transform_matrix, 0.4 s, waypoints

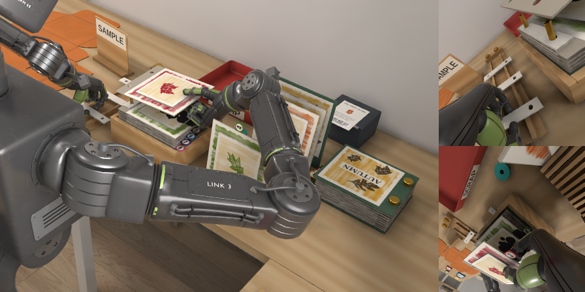R 467 -63 934, -3 100 -3, 0 -3 -100, 2, tips 15 36 124, 23 53 126, 6 54 125, -10 43 56, -22 42 51. L 405 207 795, 0 -1 -100, -100 1 0, 9, tips 18 -30 107, 18 -62 108, 6 -45 62, -10 -43 56, -22 -42 51. Base. Camera -381 -715 1632, 66 43 -62, 59 -80 7
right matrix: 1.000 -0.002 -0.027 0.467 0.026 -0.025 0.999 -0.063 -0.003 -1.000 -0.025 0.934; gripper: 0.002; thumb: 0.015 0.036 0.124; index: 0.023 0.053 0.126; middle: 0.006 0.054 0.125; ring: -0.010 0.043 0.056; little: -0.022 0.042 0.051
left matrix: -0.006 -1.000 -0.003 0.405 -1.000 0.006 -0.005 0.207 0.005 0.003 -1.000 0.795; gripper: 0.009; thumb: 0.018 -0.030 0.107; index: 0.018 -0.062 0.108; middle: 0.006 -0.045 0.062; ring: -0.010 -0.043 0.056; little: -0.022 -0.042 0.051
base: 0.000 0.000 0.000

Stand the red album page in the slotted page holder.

right matrix: 1.000 0.000 -0.026 0.466 0.026 -0.030 0.999 -0.065 -0.001 -1.000 -0.030 0.942; gripper: 0.000; thumb: 0.018 0.053 0.118; index: 0.022 0.045 0.122; middle: 0.006 0.048 0.122; ring: -0.011 0.043 0.055; little: -0.021 0.041 0.052
left matrix: -0.006 -1.000 -0.002 0.405 -1.000 0.006 -0.004 0.207 0.004 0.002 -1.000 0.795; gripper: 0.000; thumb: 0.018 -0.034 0.105; index: 0.019 -0.056 0.106; middle: 0.006 -0.044 0.063; ring: -0.010 -0.042 0.056; little: -0.021 -0.041 0.052
base: 0.000 0.000 -0.001
